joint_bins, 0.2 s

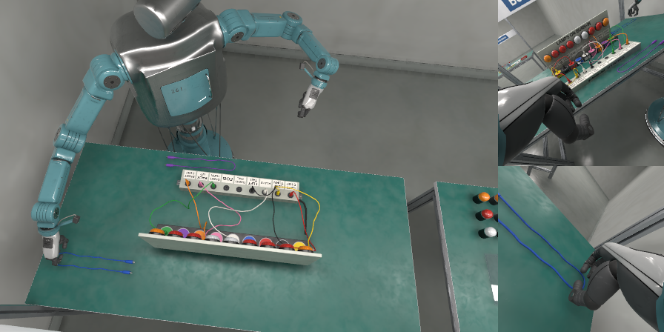R joints 11 49 17 62 35 -52 7, 408 -701 42, -5 -7 -100, 80 -60 0, 10, tips 17 30 106, 18 65 108, 7 43 74. L joints -9 68 18 105 101 -74 -30, 370 398 189, -17 -20 -96, -77 64 0, 10, tips 18 -29 106, 18 -64 107, 7 -44 75. Torso joints 353. Base. Camera 912 -203 1293, -35 23 -91, 49 87 3

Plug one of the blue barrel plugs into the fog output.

133 124 123 115 127 138 123 26 128 128 128 128 128 128 128 128 128 128 128 128 128 128 128 128 26 128 128 128 128 128 128 128 128 128 128 128 128 128
